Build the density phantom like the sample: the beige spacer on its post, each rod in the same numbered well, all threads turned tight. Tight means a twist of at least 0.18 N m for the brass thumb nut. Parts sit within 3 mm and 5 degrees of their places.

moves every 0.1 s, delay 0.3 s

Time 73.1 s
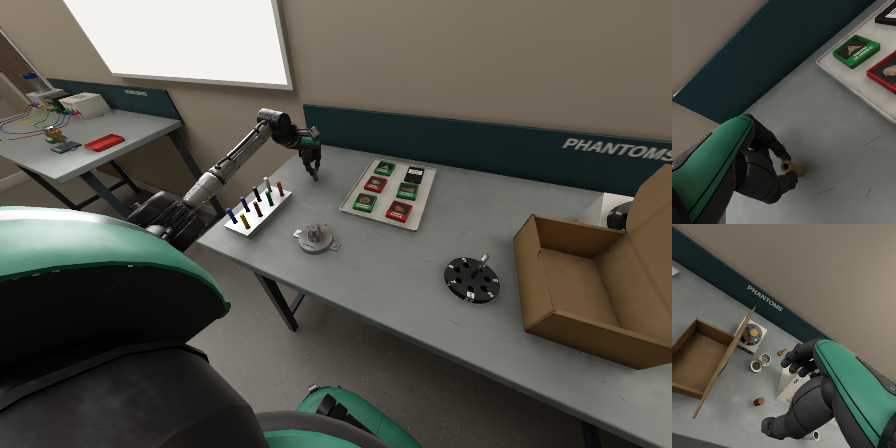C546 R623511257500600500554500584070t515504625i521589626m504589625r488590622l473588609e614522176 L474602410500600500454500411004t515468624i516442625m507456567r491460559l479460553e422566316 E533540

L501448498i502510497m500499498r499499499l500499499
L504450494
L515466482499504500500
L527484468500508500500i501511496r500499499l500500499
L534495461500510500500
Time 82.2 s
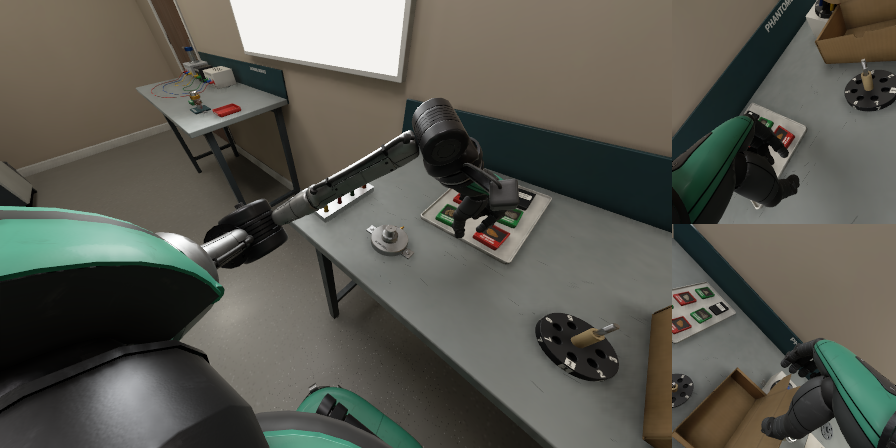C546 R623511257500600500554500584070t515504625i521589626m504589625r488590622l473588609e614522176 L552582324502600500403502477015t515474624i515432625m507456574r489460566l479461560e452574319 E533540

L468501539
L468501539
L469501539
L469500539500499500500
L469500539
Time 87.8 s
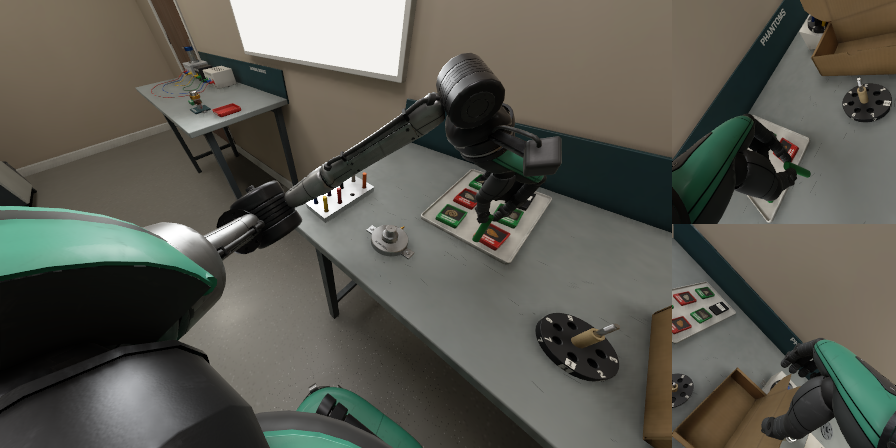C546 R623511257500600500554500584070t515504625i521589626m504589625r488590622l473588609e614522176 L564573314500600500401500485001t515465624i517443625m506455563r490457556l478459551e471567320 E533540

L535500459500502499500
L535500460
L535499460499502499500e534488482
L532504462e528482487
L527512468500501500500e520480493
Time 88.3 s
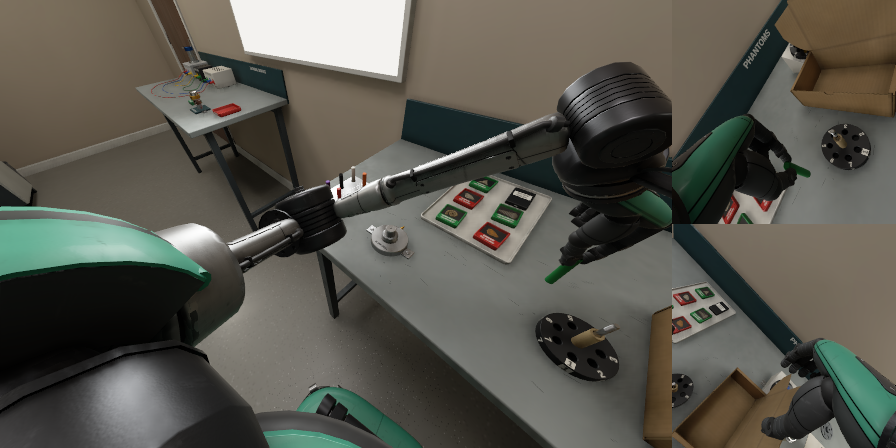C546 R623511257500600500554500584070t515504625i521589626m504589625r488590622l473588609e614522176 L583573292500600500401500489001t515465624i517443625m506455563r490457556l478459551e491564312 E533540

L518522479500501500500e509485499
L508533491e498492505
L502535499500501499500t502489496r500499500e492496509
L499529502e492500507
L499519501e495503503
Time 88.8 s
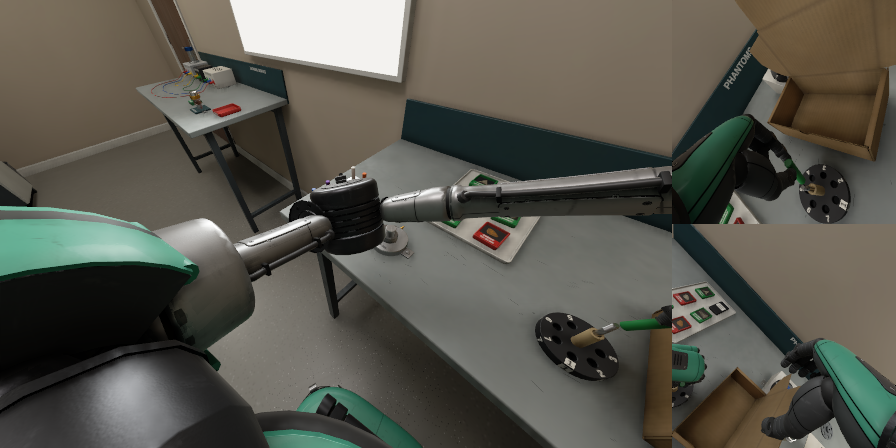C546 R623511257500600500554500584070t515504625i521589626m504589625r488590622l473588609e614522176 L597580275499600500400499491001t515465624i517443625m506455563r490457556l478459551e500556309 E533540

Lt502493498i501507498
Lt502496499i500504499
L500499500m500501501r500501501l500500501
Lt501496499m500501502r500501502
L499501501498497498500l501501502
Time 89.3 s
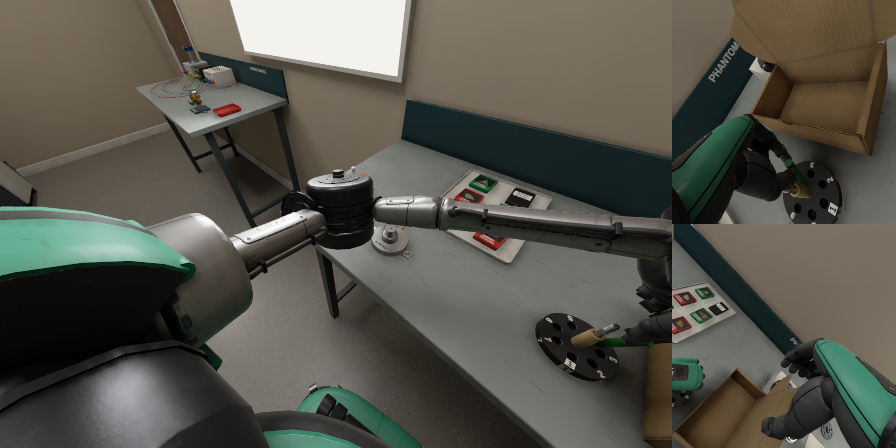C546 R623511257500600500554500584070t515504625i521589626m504589625r488590622l473588609e614522176 L597591275500600500400500492001t516465624i517443625m506455563r490457556l478458551e498556311 E533540

L499502502494493495500
L498503503491490493500
L498504503491488492500
L498504503491488492500
L498504502491489492500
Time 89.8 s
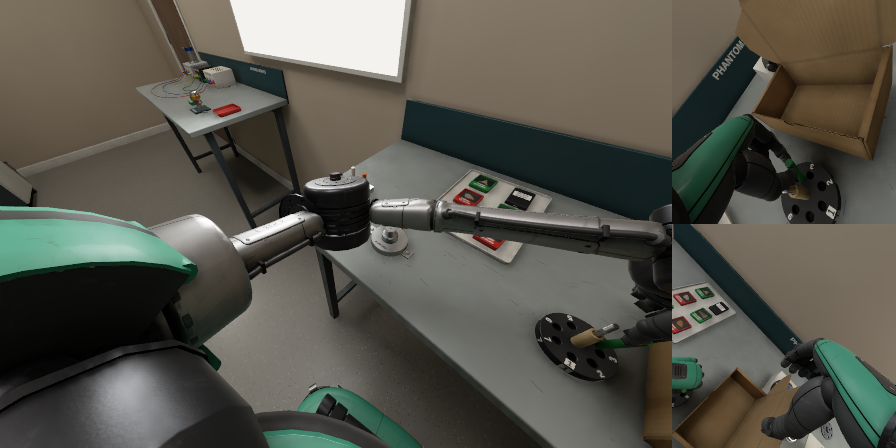C546 R623511257500600500554500584070t515504625i521589626m504589625r488590622l473588609e614522176 L597591276505600494401504485001t516465624i516443625m507456565r490458558l479459553e494560312 E533540

L499503502493491493500
hold
hold
hold
L499504499
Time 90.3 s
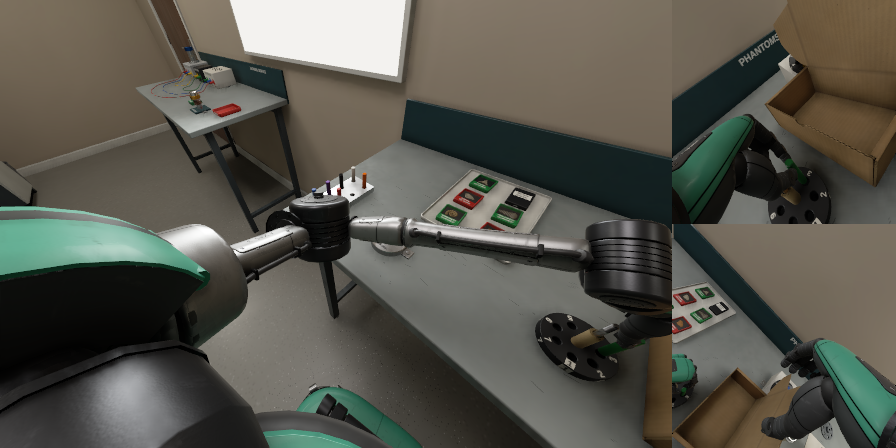C546 R623511257500600500554500584070t515504625i521589626m504589625r488590622l473588609e614522176 L597593276521596482407514465001t516465624i516443625m507456565r490458558l479459553e489568312 E533540

L498508499501500499500
L499510499t499495499m500500501
L500509500t499497499i500504499
L500506500t500499500i500501500
Lt501501500i500499500m500500499
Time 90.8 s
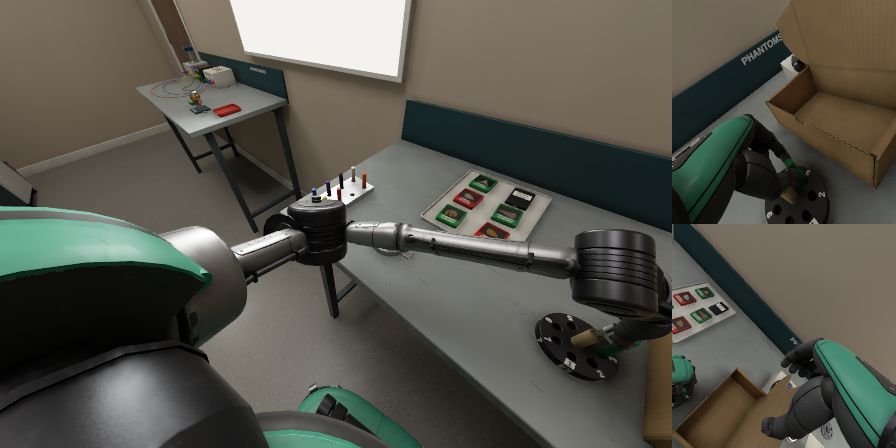C546 R623511257500600500554500584070t515504625i521589626m504589625r488590622l473588609e614522176 L597596276522596483407515465001t516465624i516443625m507456565r490458558l479459553e488569312 E533540

Lt501501500i500499500
Lt501502500i500498500
Lt500503500i499497500
Lt500504500i499496500
Lt500502500
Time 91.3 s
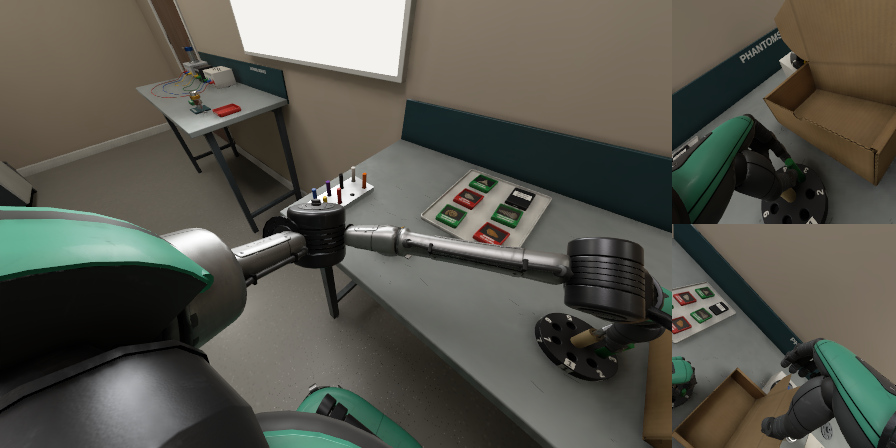C546 R623511257500600500554500584070t515504625i521589626m504589625r488590622l473588609e614522176 L597598276522596483407515465004t516467624i516441625m507456565r490458558l479459553e487570311 E533540

L500500500
hold
L500498500
L500491499
L499481500t500502500i500497500m500500502r500500502l500500502
L497469502t499504500i500495500r500501505l500500503e503485507
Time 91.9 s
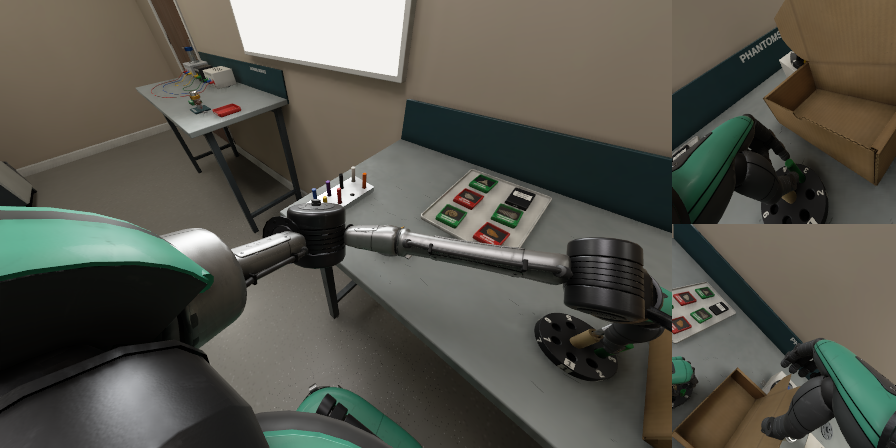C546 R623511257500600500554500584070t515504625i521589626m504589625r488590622l473588609e614522176 L597598276522596483407515465008t516470624i515437625m507456565r490458558l479459553e487570311 E533540

L493464507m500501507l500500503
L483475522501501501500t499503500r500501504
L473491536502502502500m500500505r500501503l500500502
L469499543502502502500r500500502
L468500543502502502500m499500502r500500502e462495517
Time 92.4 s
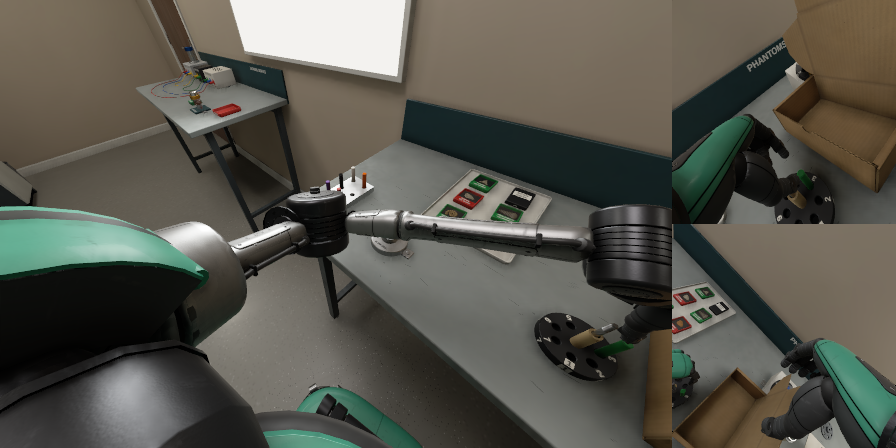C546 R623511257500600500554500584070t515504625i521589626m504589625r488590622l473588609e614522176 L595584279522596483407515465014t515474624i515432625m507457570r490459563l478460556e486564316 E533540

L468499543502503503500l500501501e462492515
L469499542502503503500m500500501e463493512
L469500542502502502500e464494509
L469501542502502502500l501500501
L469499543502502502500
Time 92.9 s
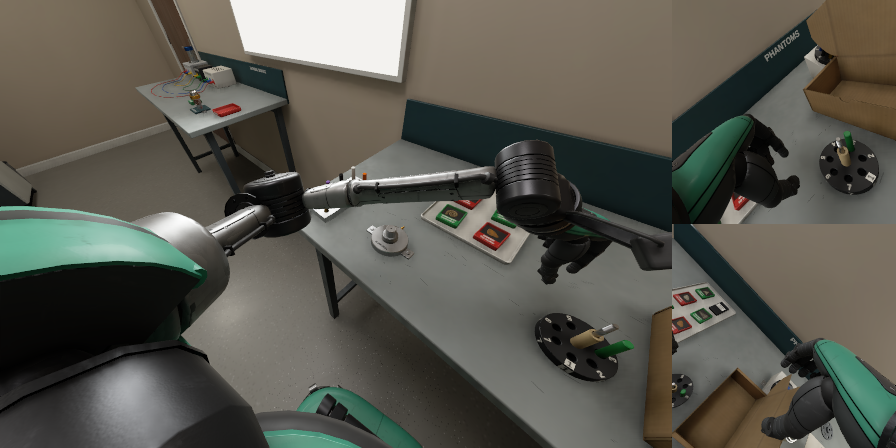C546 R623511257500600500554500584070t515504625i521589626m504589625r488590622l473588609e614522176 L578584302517598486405512470015t515475624i515432626m506457574r490459566l478460558e465561324 E533540

L468499543501502503500
L468499543502502503500
L469500542502503502500
L469500542502503502500
L469499543502502502500
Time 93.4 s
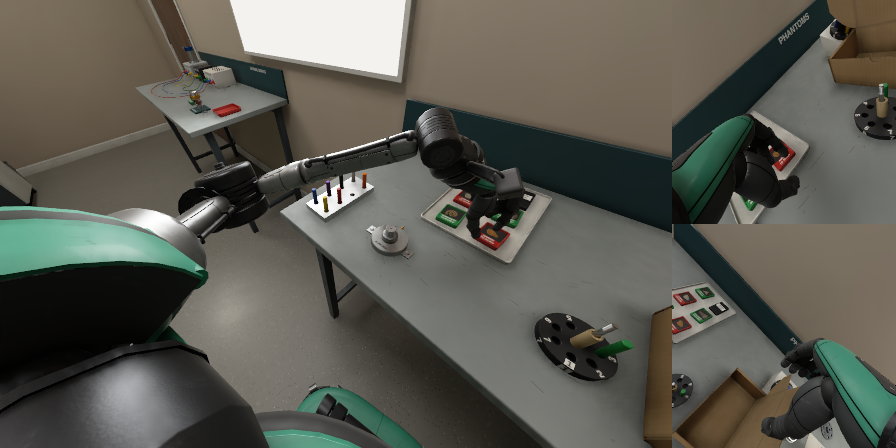C546 R623511257500600500554500584070t515504625i521589626m504589625r488590622l473588609e614522176 L560584325513599489404510474015t515475624i515432626m506457574r490459566l479460559e447558326 E533540

L469500543502502502500e480491499
L469500542502502502500
L469499542502502502500
L469499542502502502500
L469500542502502503500
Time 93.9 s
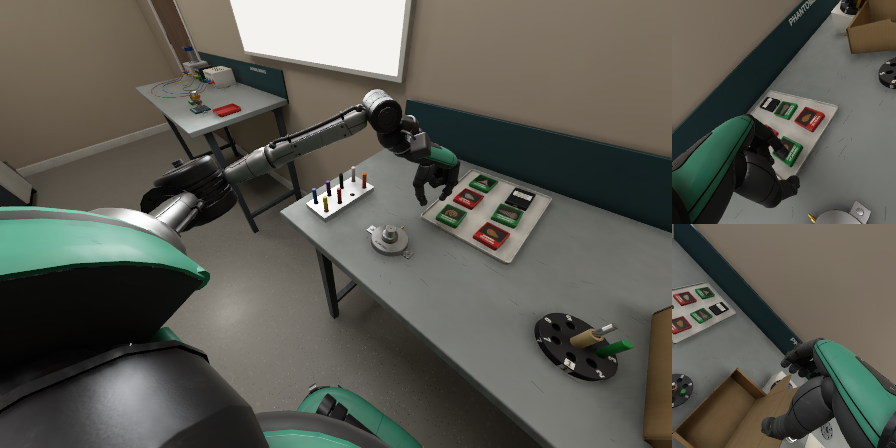C546 R623511257500600500554500584070t515504625i521589626m504589625r488590622l473588609e614522176 L541584351509599493403507479015t515475624i515432626m506457574r490459566l479460559e435554326 E533540

L469500543502502503500
L469499543502502502500
L469499542502502502500
L469500542503502502500e505492503
L469501542503502502500e509491505
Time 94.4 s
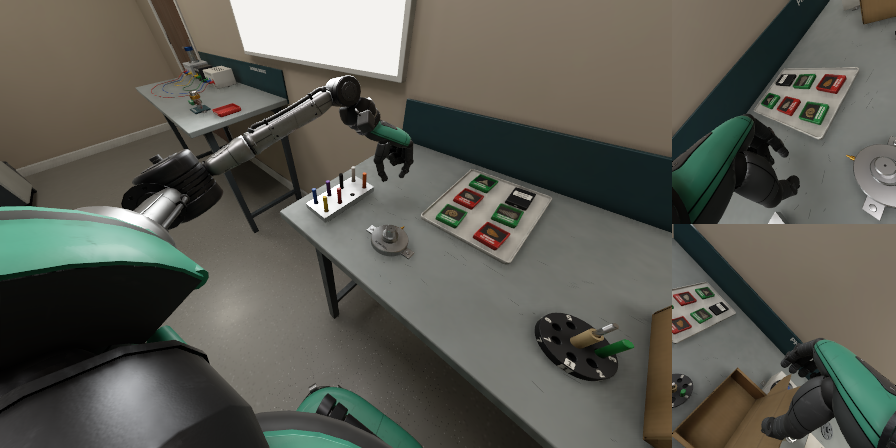C546 R623511257500600500554500584070t515504625i521589626m504589625r488590622l473588609e614522176 L525584372504600495402504482015t515475624i515432626m506457574r490459566l479460559e433552326 E533540

L470503541502502502500e513492505
L474509536502503502500
L484515523
L494518509501501501500
L499512502
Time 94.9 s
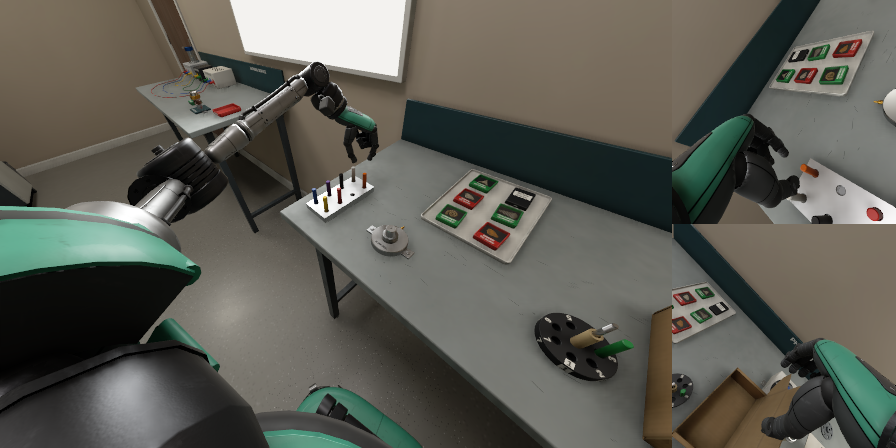C546 R623511257500600500554500584070t515504625i521589626m504589625r488590622l473588609e614522176 L508585395501600499401501487015t515475624i515432626m506457574r490459566l479460559e439548328 E533540

L499504500
hold
hold
L499505500t500498500i500503500
L499511500t500496500i500504500
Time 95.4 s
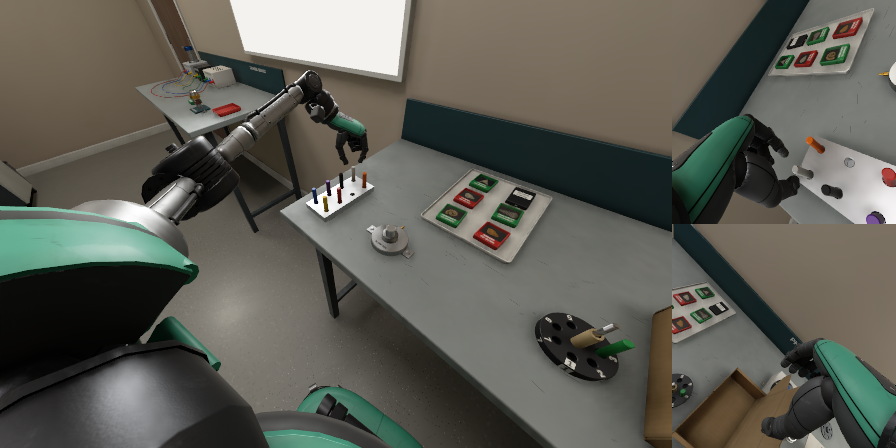C546 R623511257500600500554500584070t515504625i521589626m504589625r488590622l473588609e614522176 L505591399500600500401500488015t515475624i515432626m506457574r490459566l479460559e440550328 E533540

L499513500t500499500i500502500
L500511500t500496500i500505499r500500499
L500507500t500499500i500501500
Lt500498499i500503499
Lt500494498i501507498m500500498r500500498l500500498
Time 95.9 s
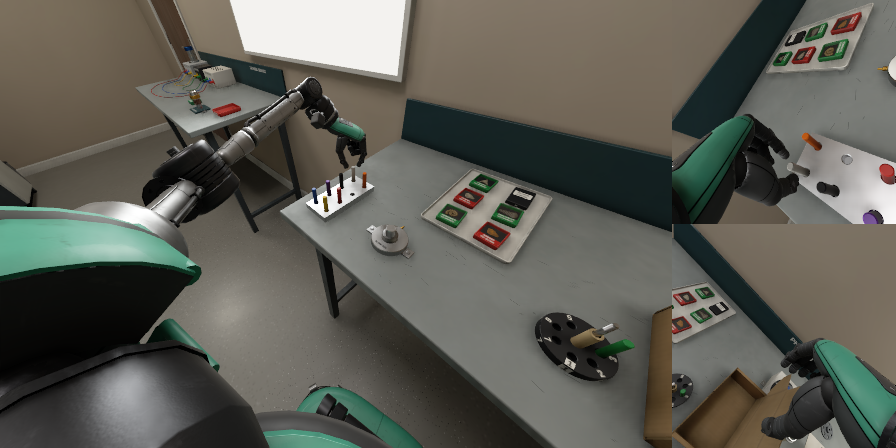C546 R623511257500600500554500584070t515504625i521589626m504589625r488590622l473588609e614522176 L504595399500600500401500488011t515472624i515435626m507457574r490459566l479460559e440552327 E533540

Lt500499500i500502500m500500501r500500501l500501500
Lt500499501i500501501m500500501r500500501
Li500500501
Lt500497501i500503501
Lt500496500i500504500
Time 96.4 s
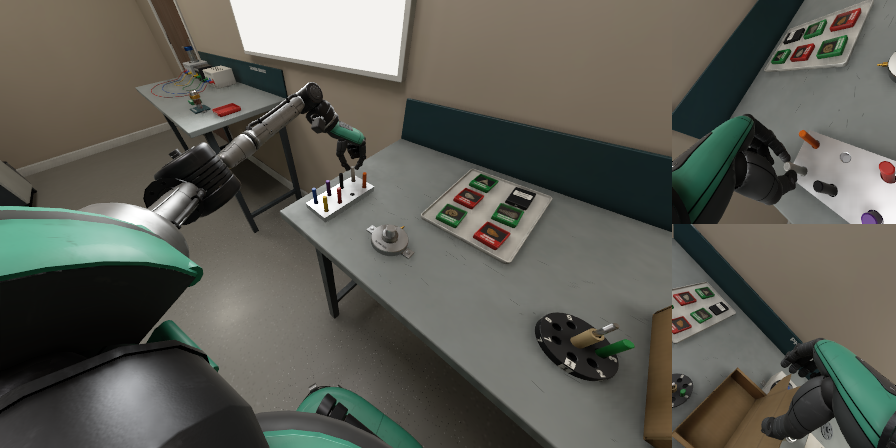C546 R623511257500600500554500584070t515504625i521589626m504589625r488590622l473588609e614522176 L504596399500600500401500488004t515468623i516440625m507457574r490460566l479461559e440552327 E533540

Lt500495500i501505500
Lt500498499i501503499
Lt500493498i501508497m500500499r500500499l500499499
Lt501489496i502512495m500500497r500500497l501500497
Lt501486495i502513495l501500497
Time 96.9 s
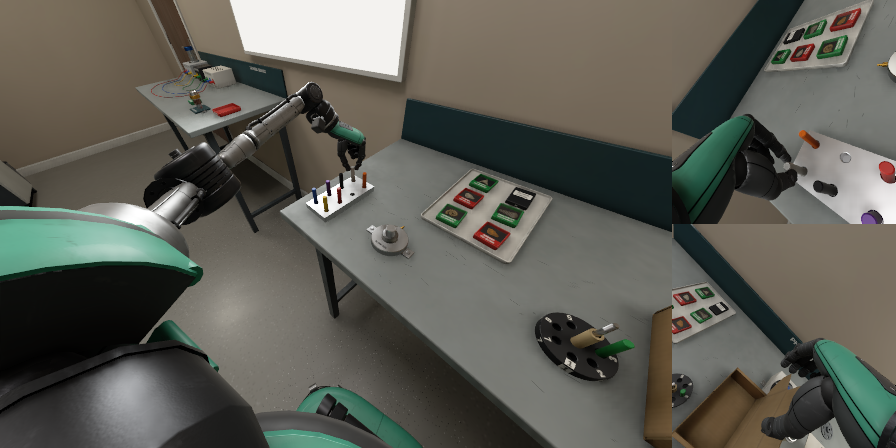C546 R623511257500600500554500584070t515504625i521589626m504589625r488590622l473588609e614522176 L504596399500600500401500488001t515466625i516442626m507457574r490460566l479461559e440552327 E533540

L500498500m500500497r500500497l501500497
L500490499m500500497r500500497l500500497
L500480499t502488496m500500497r500500497
L499467500m500500497r500500497l500499498
L500457499500501500500
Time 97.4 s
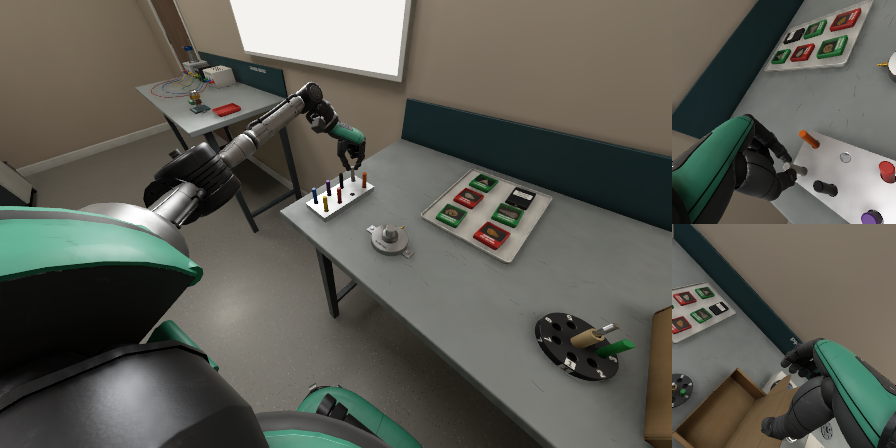C546 R623511257500600500554500584070t515504625i521589626m504589625r488590622l473588609e614522176 L504596399500600500401500488000t515465624i516444625m507457571r490460562l479461556e440551327 E533540

L504451493500502500500m500500497r500499497l500499498
L509454486500503500500
L517470473500503500500m500500497l500499498e491492499
L526488460500503500500r499499499
L530498454499504500500
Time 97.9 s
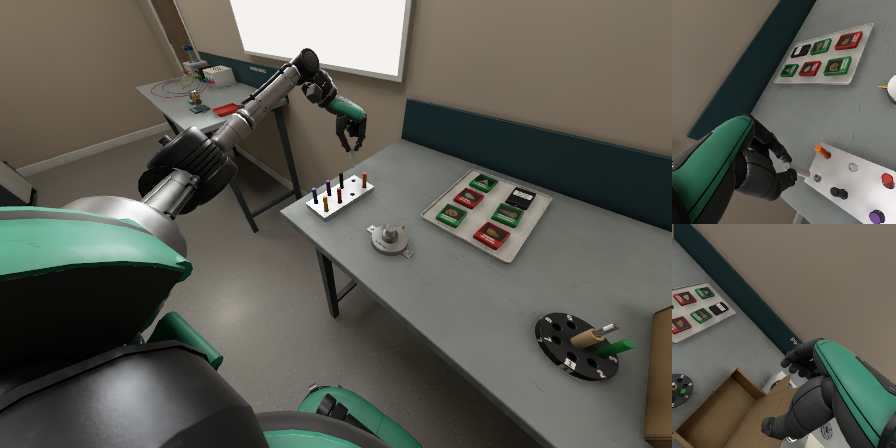C546 R623511257500600500554500584070t515504625i521589626m504589625r488590622l473588609e614522176 L506575397500600500400500490000t515465624i516444625m507456566r491459558l479460552e440544329 E533540

L531500454499504500500i502512496m500499498r499499499l500499500
L531500454500504500500
L531500454500504500500
L530500454499504500500e503502500
L530500454499504500500
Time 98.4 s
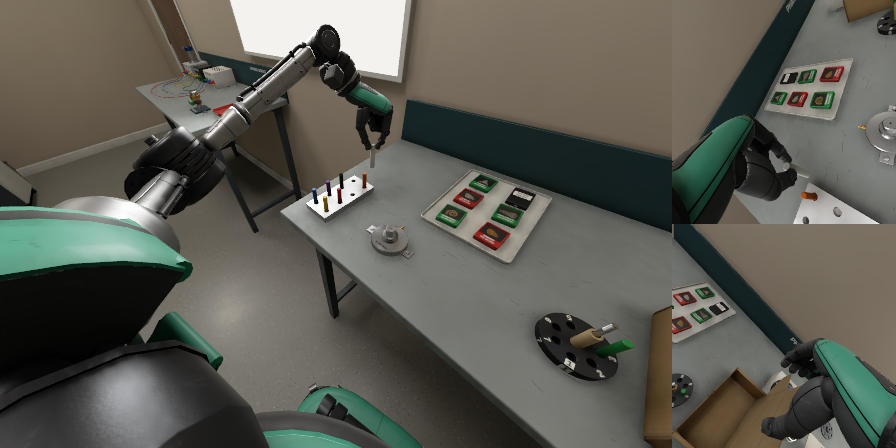C546 R623511257500600500554500584070t515504625i521589626m504589625r488590622l473588609e614522176 L521570376500600500400500497001t515465624i516444625m507456563r490458556l478458551e436547328 E533540

L531499454500504500500
L531500454500504500500
L531500454500503499500
L531500454499503499500
L531500454499504500500
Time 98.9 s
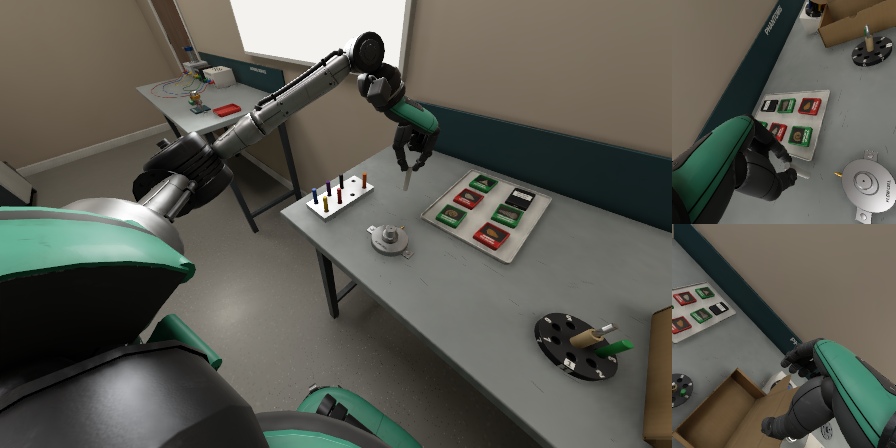C546 R623511257500600500554500584070t515504625i521589626m504589625r488590622l473588609e614522176 L540570348499600501400499505001t515465624i516443626m507455563r490458556l478458551e441548328 E533540

L530499455500504500500e526498502
L530500454500504500500
L531500454500504500500
L531500454500504500500
L530499454500503500500
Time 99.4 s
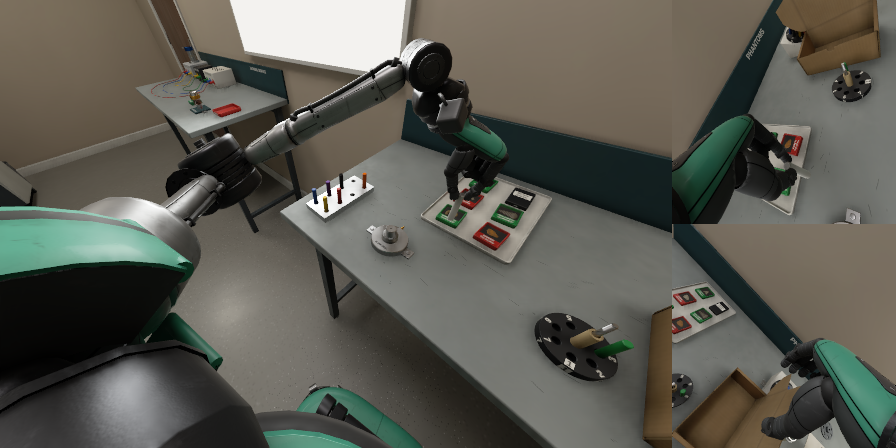C546 R623511257500600500554500584070t515504625i521589626m504589625r488590622l473588609e614522176 L555570325500600500401500511001t515465624i516443626m507455563r490458556l478458551e455549329 E533540

L530499454500503499500
L531500454500504499500
L531500455500504500500e538494488
L531500455500504500500e538493486
L530500454500504499500e538494483
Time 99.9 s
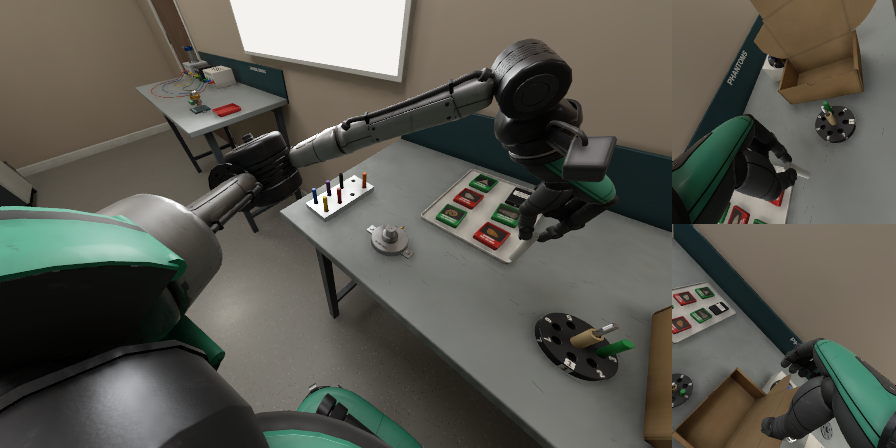C546 R623511257500600500554500584070t515504625i521589626m504589625r488590622l473588609e614522176 L572570300500600500402500518001t515465624i516443626m507455563r490458556l478458551e475548326 E533540

L529502456500503499500
L523512466500503499500
L515525477
L507534490499502499500
L502537498
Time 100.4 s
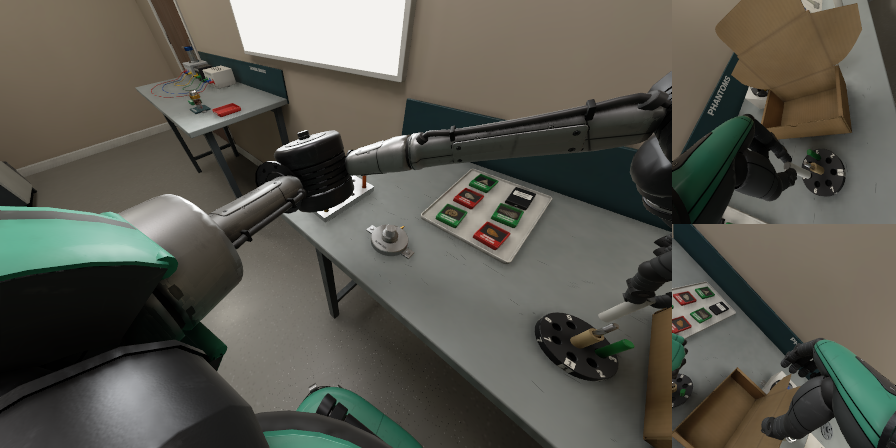C546 R623511257500600500554500584070t515504625i521589626m504589625r488590622l473588609e614522176 L590572275500600500403500526001t515465624i516443626m507455563r490458556l478458551e494546317 E533540

L500533501500501500500
L500525500
L500514500
L499504500
hold
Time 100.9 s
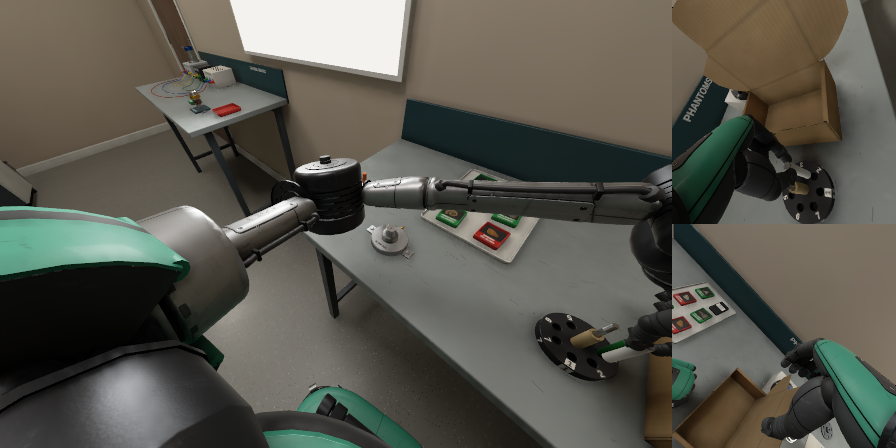C546 R623511257500600500554500584070t515504625i521589626m504589625r488590622l473588609e614522176 L592589272500600500404500528001t515465624i516443626m507455563r490458556l478458551e494555314 E533540

hold
hold
L500500500
L501503500500500499500
L501508501499500497500
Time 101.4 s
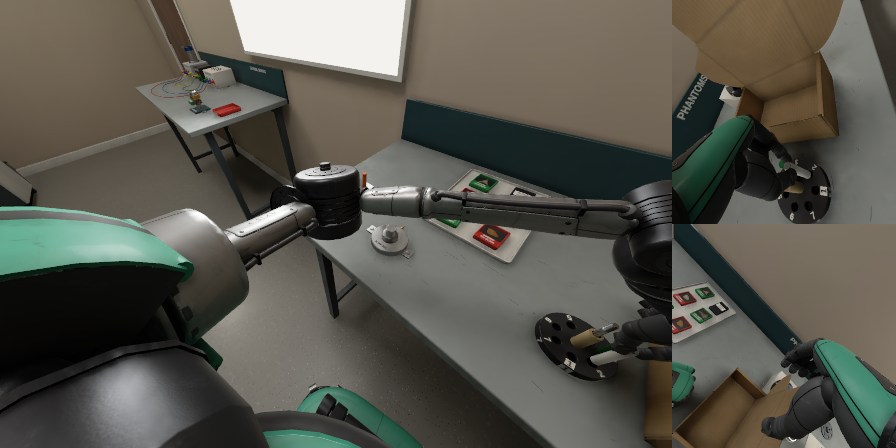C546 R623511257500600500554500584070t515504625i521589626m504589625r488590622l473588609e614522176 L592591272500600500404500528001t515465624i516443626m507455563r490458556l478458551e494555314 E533540

L501512501498500497500t503488496r500499499
L500512501
L500509500t501494499i501506498
L500505500t499500500i500501500r500501500
Lt499501500i500499500
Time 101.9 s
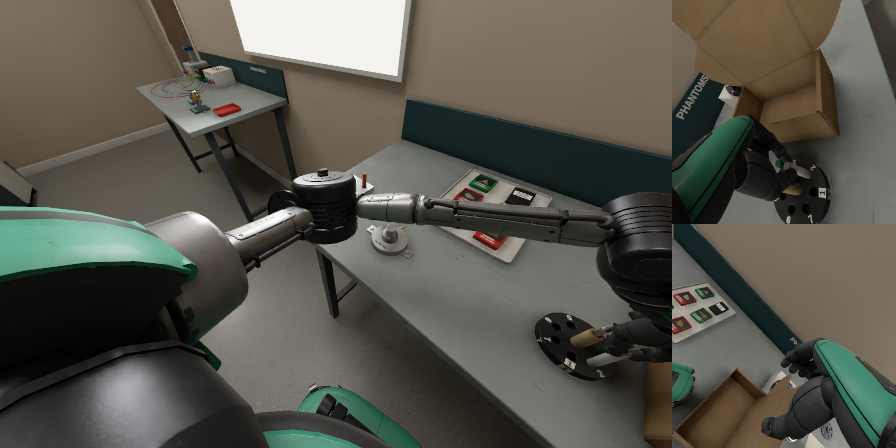C546 R623511257500600500554500584070t515504625i521589626m504589625r488590622l473588609e614522176 L592595272503600498404503528001t516465624i516443626m507455563r490457556l478458551e492559314 E533540

Lt499501500i500498500
Lt500502500i500498500
L500500500t500502500i500497500
Lt500505500i499493500m500501504r500502502l501502502
Lt500504500r500501506l500501502
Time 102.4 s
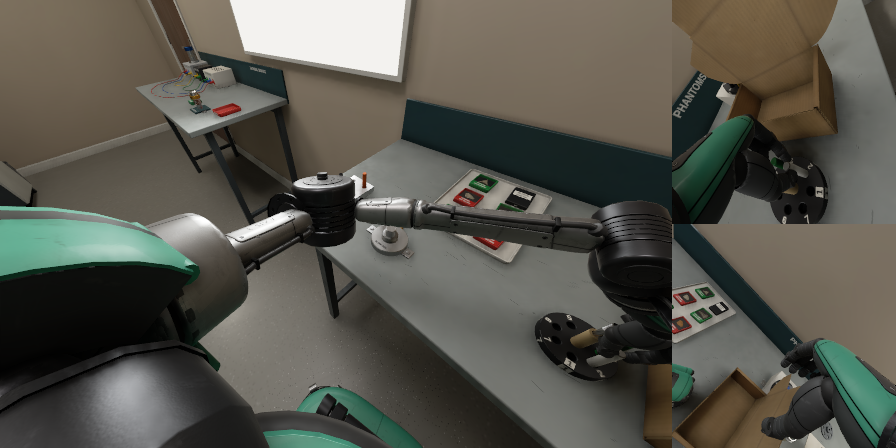C546 R623511257500600500554500584070t515504625i521589626m504589625r488590622l473588609e614522176 L592597272503600498404503528004t515467624i516441626m507455563r490458556l478458551e492559314 E533540

Lt500502500i499496500m500501507r500501505l500502506
L500499500m500500505l500500504
L500492500r500500502l500500502
L500483500t500501500m499500502r500500502l500500502e502489503
L497473502t500503500i500498499m499500502r500500502
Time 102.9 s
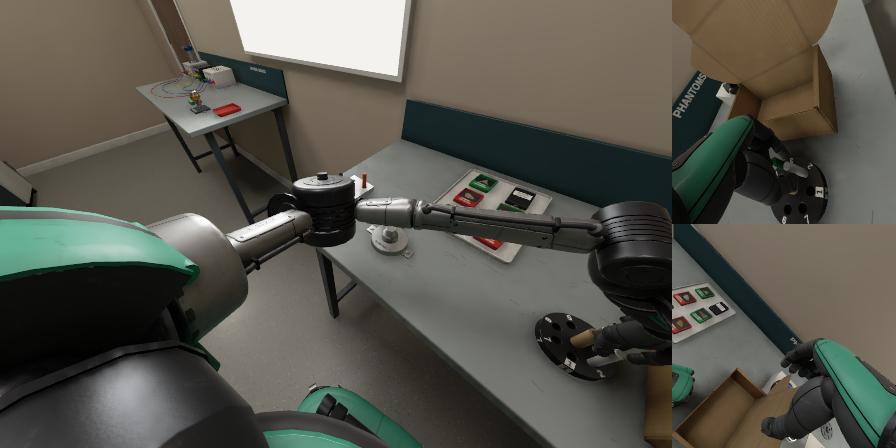C546 R623511257500600500554500584070t515504625i521589626m504589625r488590622l473588609e614522176 L592597272503600498404503528011t515472624i515434626m507457570r490460562l478460556e492559314 E533540

L492467507500499500500m500500502r500500502
L481475518500498500500i500498500m500500502r500500502l501500501
L470490531500497500500m500500502r500500502
L464499538500496501500
L463500539500496501500l500501501
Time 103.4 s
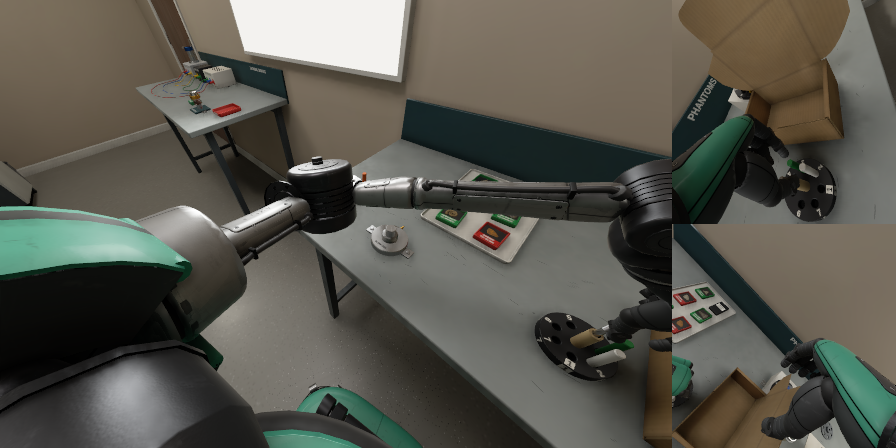C546 R623511257500600500554500584070t515504625i521589626m504589625r488590622l473588609e614522176 L588584276503600499404504527015t515474624i515432625m506457573r490460565l478460558e489553318 E533540

L463500539500496501500e456498515
L463501538500496501500
L463499538500496501500
L463500538500496501500
L464500538500496501500
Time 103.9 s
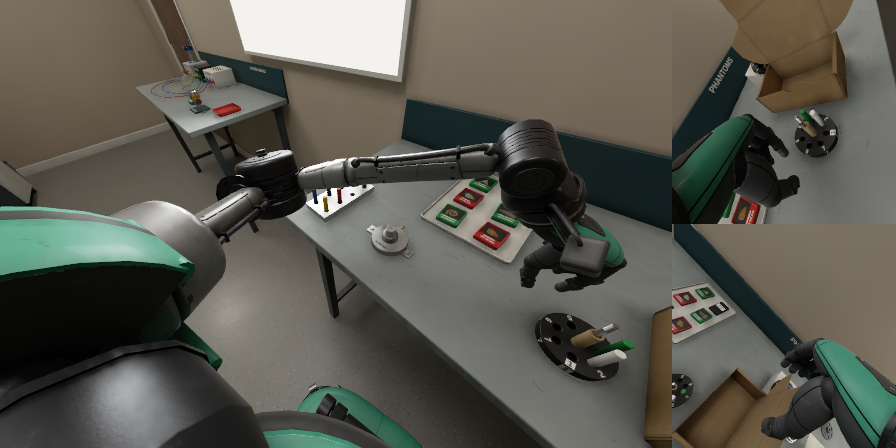C546 R623511257500600500554500584070t515504625i521589626m504589625r488590622l473588609e614522176 L566583299503600499402503518015t515474624i515431626m506457574r490460566l478461560e465554327 E533540

L464500538500496501500
L464499539500496501500
L464500538500496501500e461492496
L464500538500496501500
L463500538500496501500
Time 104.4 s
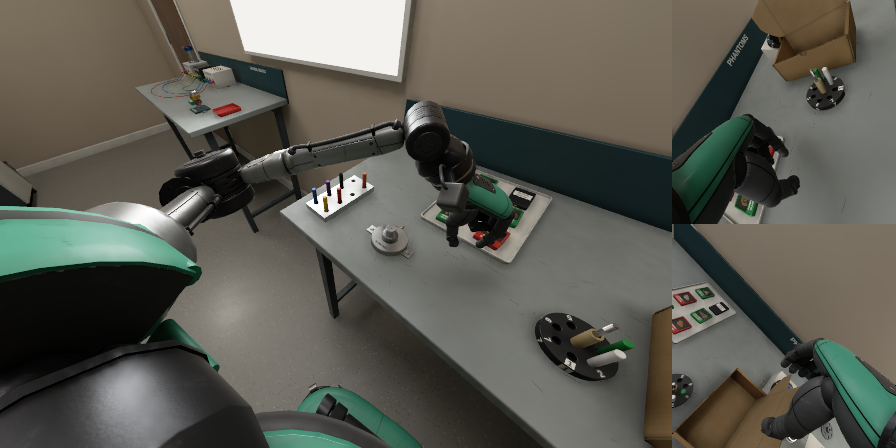C546 R623511257500600500554500584070t515504625i521589626m504589625r488590622l473588609e614522176 L548583318502600499401502511015t515474624i515431626m506457574r490460566l478461560e442554327 E533540

L463500538500496501500
L464500538500496500500
L464500538500496500500
L464500538500496501500
L464499538500496501500
